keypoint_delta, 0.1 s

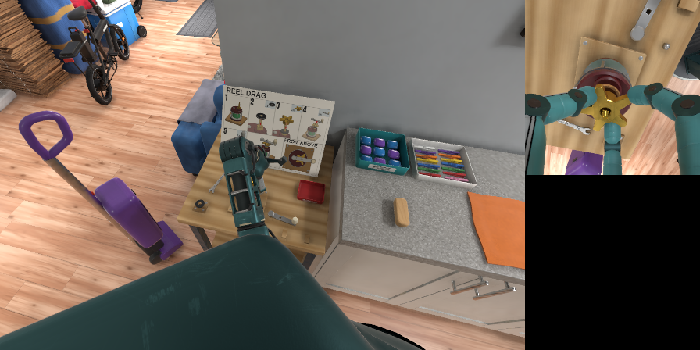R -30 666 446, 0 100 0, -48 0 -88, 35, tips 0 -26 151, 23 13 152, -22 13 151. Base. Head 66 54. Camera 807, 0 81 59, 100 0 0

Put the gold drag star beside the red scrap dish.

R501469501493500487507500513t500506498i490494496m509495496
